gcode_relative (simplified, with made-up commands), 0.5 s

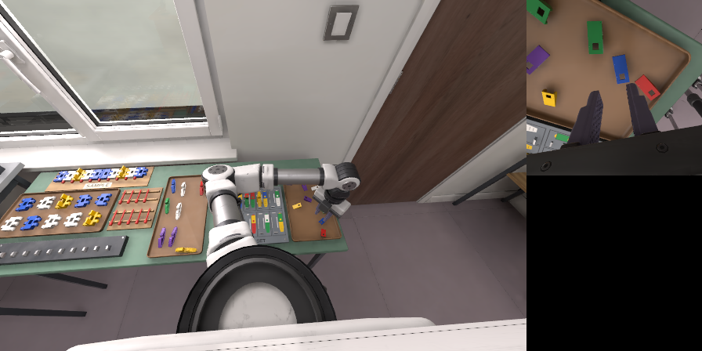R 545 -246 64, -5 8 -100, -77 -64 -1, 29. Base. Camera 244 -5 721, 61 -4 -79, -6 -100 0

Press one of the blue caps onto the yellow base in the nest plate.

G91 G1 X-4.1 Y-8.2 Z-2.9 A0.3 B0.0 C-1.7 S28.5
